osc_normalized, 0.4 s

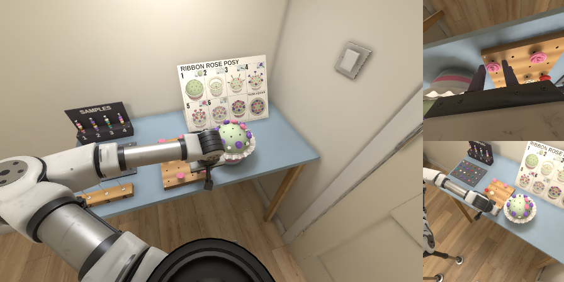R 631 22 828, 33 10 -94, -28 96 0, 36. Base. Camera 250 -1 1376, 69 -1 -72, -1 -100 0

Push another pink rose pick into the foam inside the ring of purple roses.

[0.002, -0.001, 0.001, 0.000, 0.000, 0.000, 0.39, 0.000, 0.000, 0.000]
